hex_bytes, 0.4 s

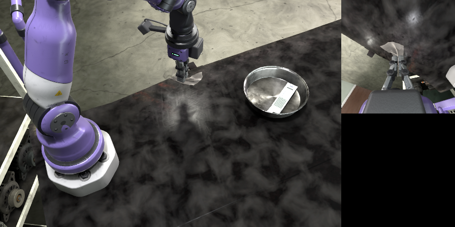R -3 558 520, -1 100 3, -44 2 -90, 2. Camera 1545, -4 81 59, 100 6 0

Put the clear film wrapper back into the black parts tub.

3B27028A6860805311F32
